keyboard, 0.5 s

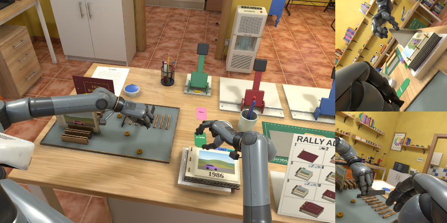R 145 679 634, -57 78 24, -31 -48 82, 36, tips 16 21 124, 26 73 124, 6 73 124, -13 41 66. L -68 749 782, 41 88 22, -90 37 22, 0, tips 17 -40 123, 24 -53 125, 6 -52 124, -13 -42 57. Base. Camera 870, 2 65 76, 100 -3 0

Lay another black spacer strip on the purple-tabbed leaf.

R> a24 r22 w21 i15 q13 l4 L> d68 r33 s84 k5 e9 l16
